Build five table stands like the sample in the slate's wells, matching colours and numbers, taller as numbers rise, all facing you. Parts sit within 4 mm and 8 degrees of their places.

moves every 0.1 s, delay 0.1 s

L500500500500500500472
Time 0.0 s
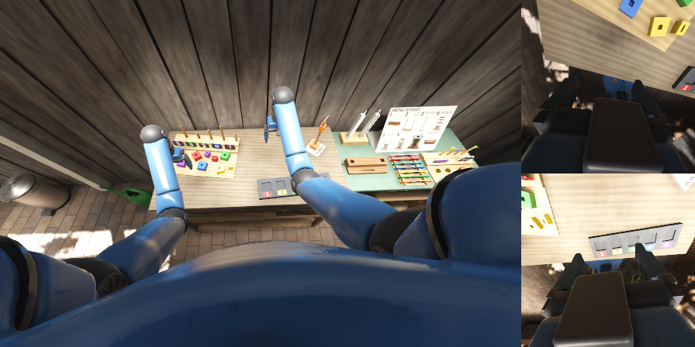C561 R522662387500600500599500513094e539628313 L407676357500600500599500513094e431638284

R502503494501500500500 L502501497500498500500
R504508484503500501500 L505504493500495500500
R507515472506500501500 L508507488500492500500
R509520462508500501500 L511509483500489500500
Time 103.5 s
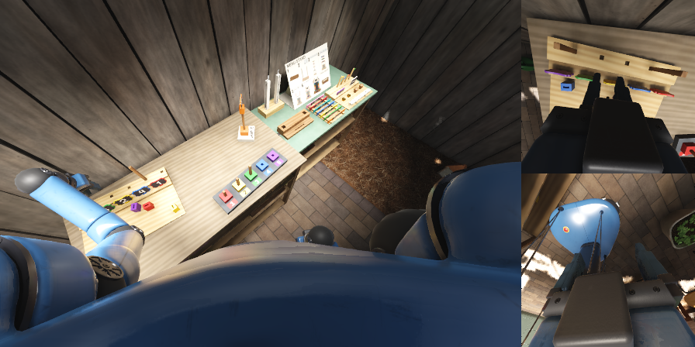C561 R547699273500600501599500513094e570626197 L322668327481594529583500556029e402633269

L450499490500502501500
L457502491
L465504493
L477506495
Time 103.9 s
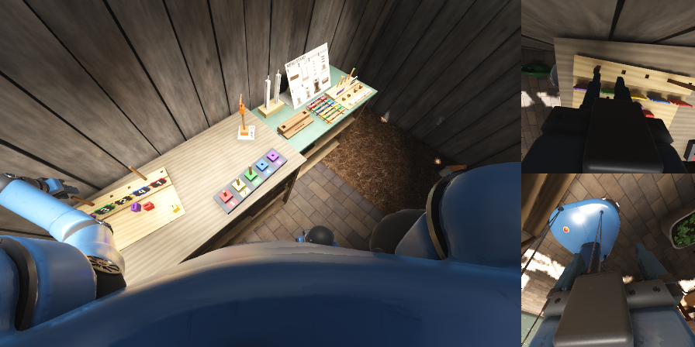C561 R547699273500600501599500513094e570626197 L302668323481594529584500554029e386621271

L488507498
L496505500
L499501500500501500500
hold
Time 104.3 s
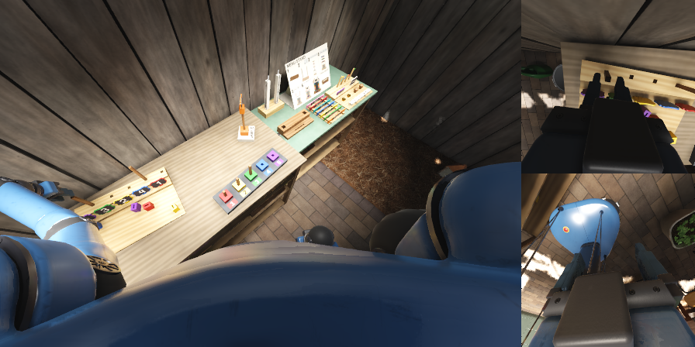C561 R547699273500600501599500513094e570626197 L297671322481594529584500554029e381615271

hold
hold
L500509503
L500518504
L500521503
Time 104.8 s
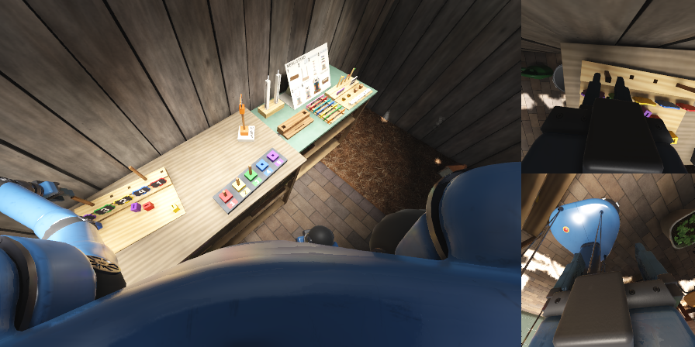C561 R547699273500600501599500513094e570626197 L297672322481594529584500554029e380614272

L500519501
L500515500
L500510500
L500504500
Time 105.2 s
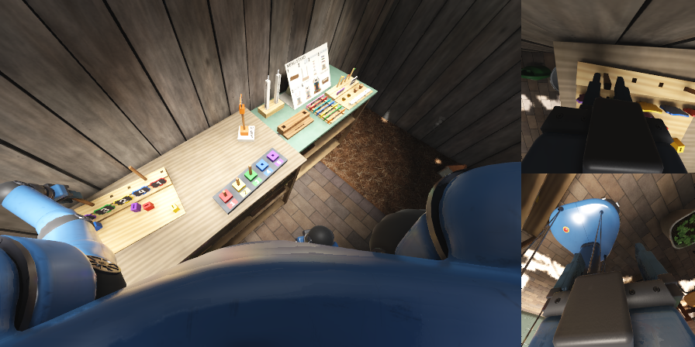C561 R547699273500600501599500513094e570626197 L297680323482594529584500554029e379613273

hold
hold
L500500500500500500472
hold
hold
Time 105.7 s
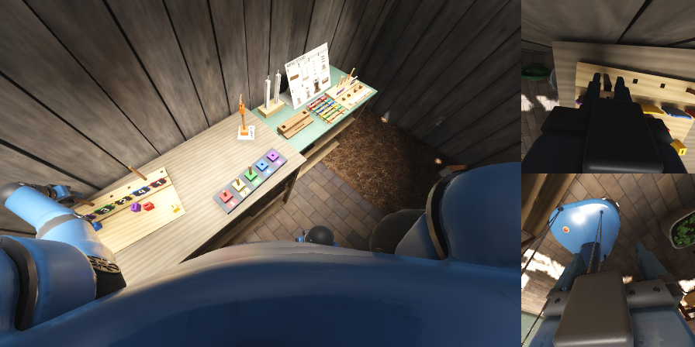C561 R547699273500600501599500513094e570626197 L296682323481594529584500554029e379612273

hold
hold
hold
hold
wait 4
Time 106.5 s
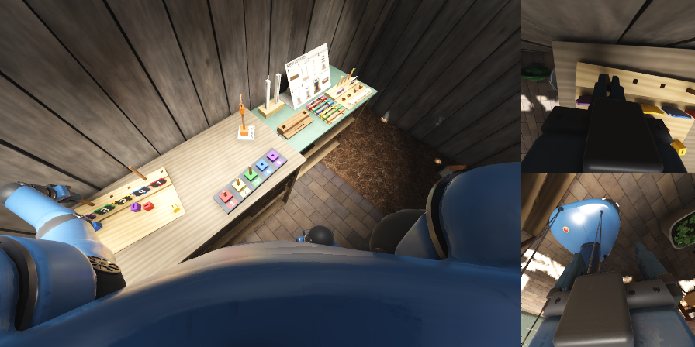C561 R547699273500600501599500513094e570626197 L296682323481594529584500554012e379612273

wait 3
L500488499
L501477500
L506477502
L513482505
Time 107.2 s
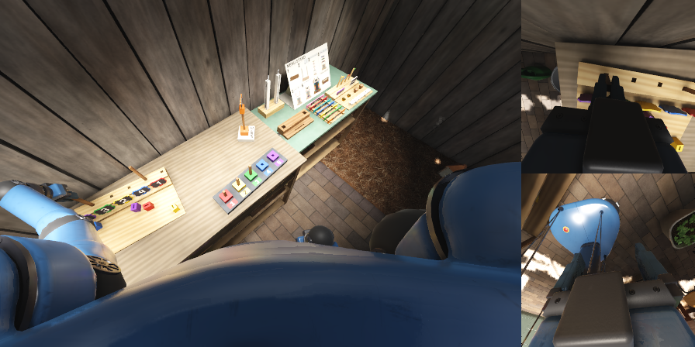C561 R547699273500600501599500513094e570626197 L297677323481594529584500554012e380614272

L525485510500499500500
L537486515
L545488518500499500500
L549488519500499500500
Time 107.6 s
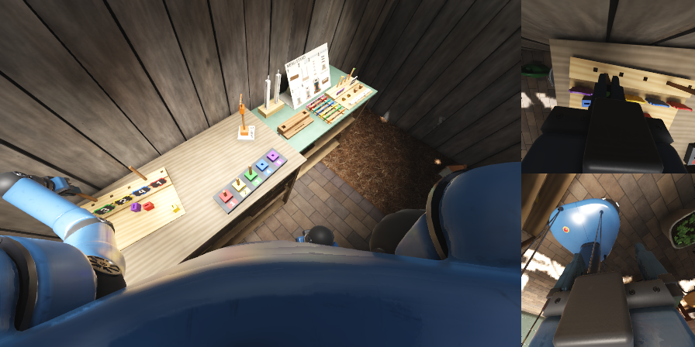C561 R547699273500600501599500513094e570626197 L307669327481594529584500555012e389623272

L551489519500498499500
L551489519
L550491519500499500500
L551493518500499500500
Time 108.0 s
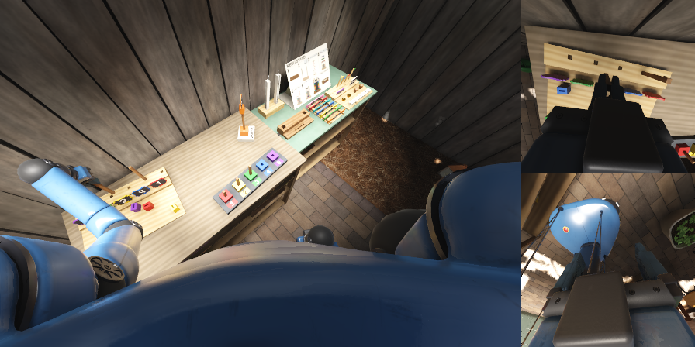C561 R547699273500600501599500513094e570626197 L329664335480594529583500557012e402632273

L552494518500499499500
L551494518500498499500
L552496517
L552497516500499500500
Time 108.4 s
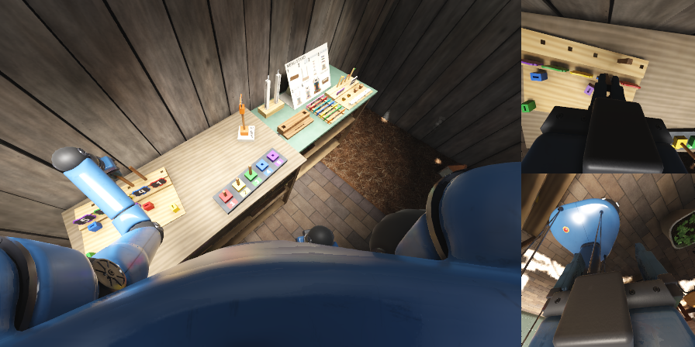C561 R547699273500600501599500513094e570626197 L351661343479594528581500559012e414638274

L552498516500499500500
L551499516500498500500
L552500515
L552501515500499499500
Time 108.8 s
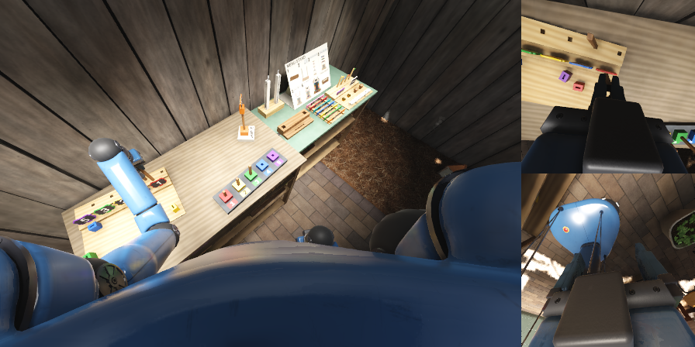C561 R547699273500600501599500513094e570626197 L374660349478594528580501560012e425642273

L552502514500499499500
L552502514500499500500
L553502513500499500500
L552503513500498499500
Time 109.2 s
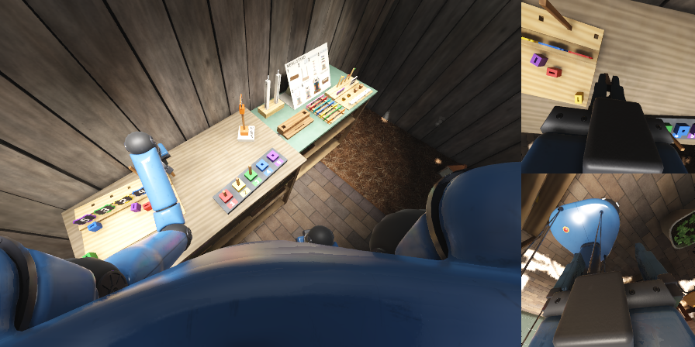C561 R547699273500600501599500513094e570626197 L398661355478594527578501562012e434643273

L552503513
L552503513500499500500
L553502513501499500500
L553502513501499499500
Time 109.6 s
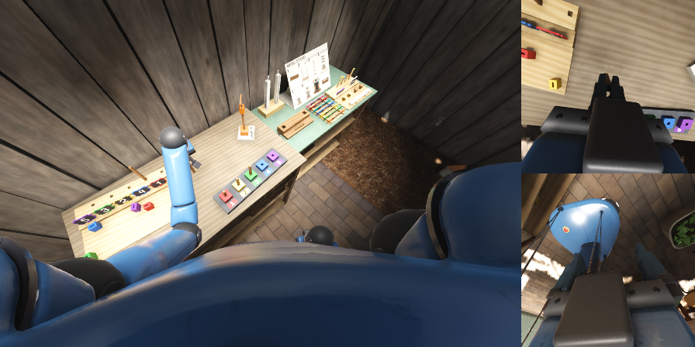C561 R547699273500600501599500513094e570626197 L421662361477594526577501564012e442643275

L552502512500499499500
L552502512500498500500
L553502512
L553502511500499499500
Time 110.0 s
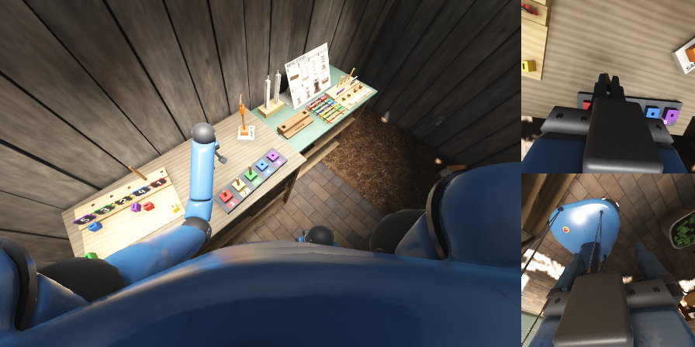C561 R547699273500600501599500513094e570626197 L444663366476594526575501566012e450642279

L553502511500499499500
L553502511500499500500
L553502511500499500500
L553502511500498499500
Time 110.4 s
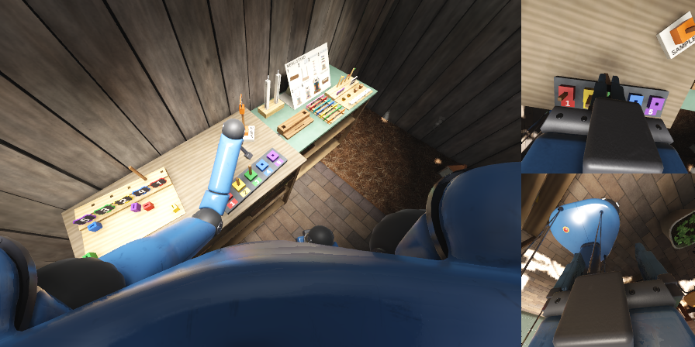C561 R547699273500600501599500513094e570626197 L468664371476594526574501567012e459638285

L552503511
L550504510500499499500
L545505509
L537507507500499500500
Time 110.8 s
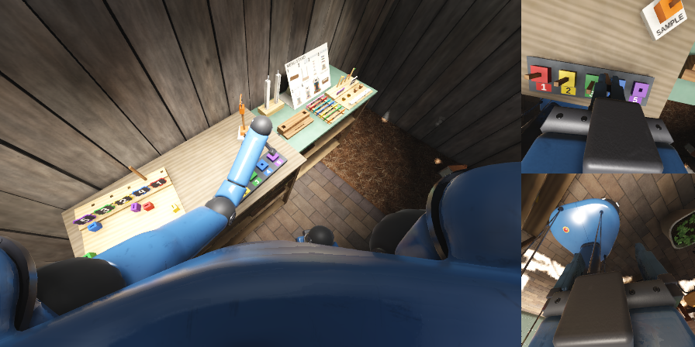C561 R547699273500600501599500513094e570626197 L491666375475594525572501569012e470630292

L524508504
L513508502
L505505501
hold
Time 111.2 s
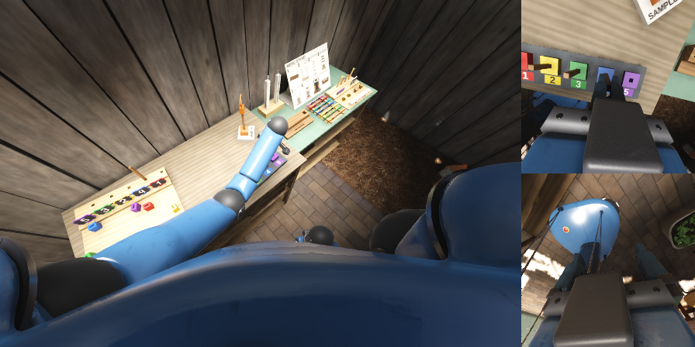C561 R547699273500600501599500513094e570626197 L503670377475594524571501570012e477625295

hold
hold
hold
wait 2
L499499498
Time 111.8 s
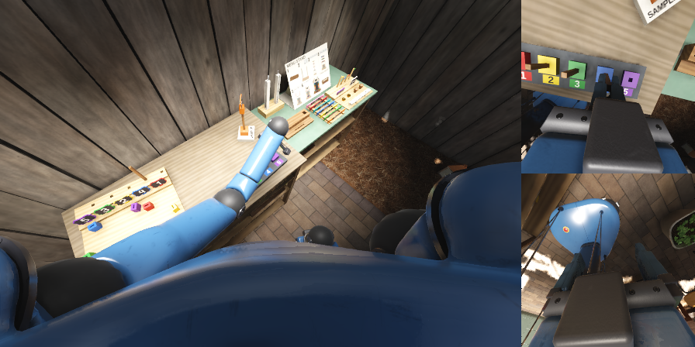C561 R547699273500600501599500513094e570626197 L503670377475594525572501570012e477625295

L499498496500500499500
L500498497
hold
hold
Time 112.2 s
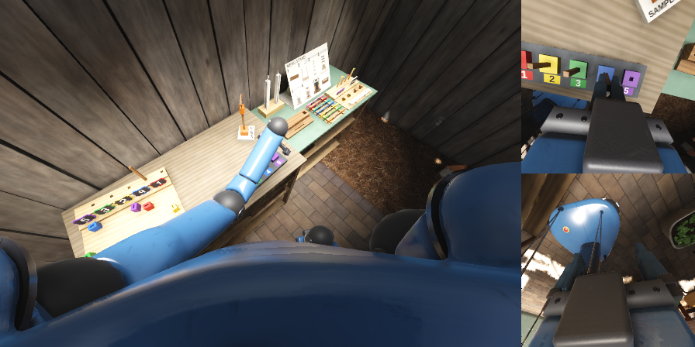C561 R547699273500600501599500513094e570626197 L503669377476594525572500570012e477626294

hold
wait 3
L500501500
L500502500
L500504500
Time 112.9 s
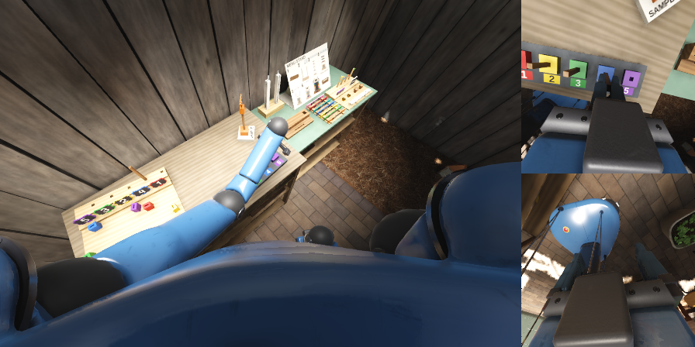C561 R547699273500600501599500513094e570626197 L503670377476594525572500570012e477626294

L500505500
L500506499
L500506499
L500505500
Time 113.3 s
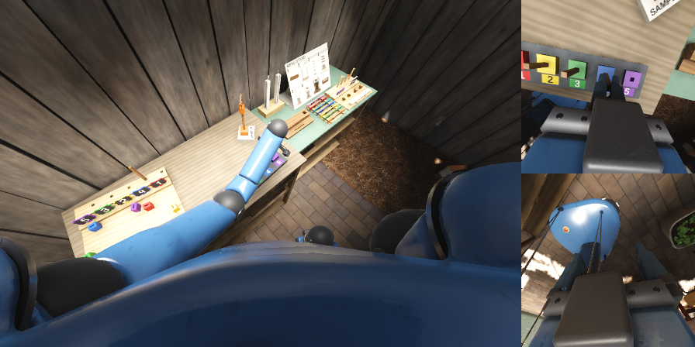C561 R547699273500600501599500513094e570626197 L503672376476594525572500570012e476626294

L500505500
L500505500501500500500
L500506500
L500505500
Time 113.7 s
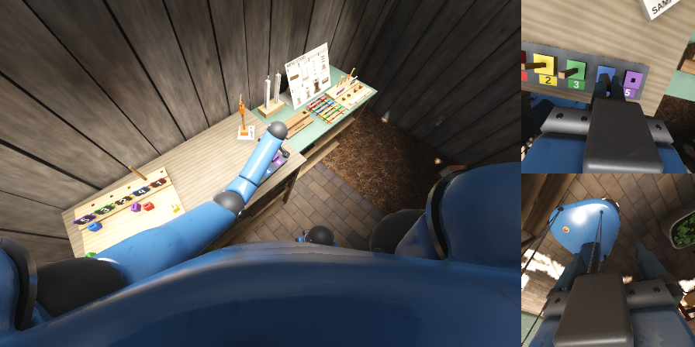C561 R547699273500600501599500513094e570626197 L503674376476594525572500570012e476627294

L500505500
L500505500
L500505500
L500505500
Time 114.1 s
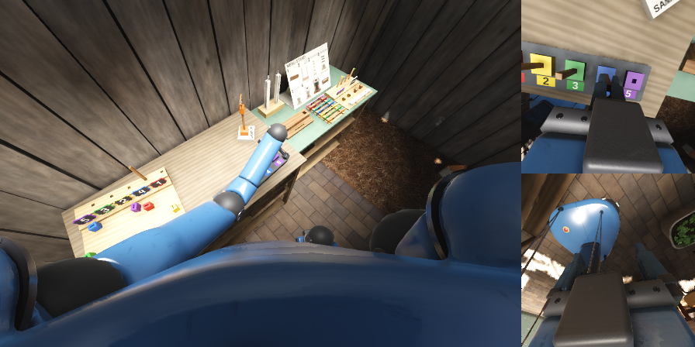C561 R547699273500600501599500513094e570626197 L503677377476594525572500570012e476627293

hold
hold
L500501500500500500511
hold
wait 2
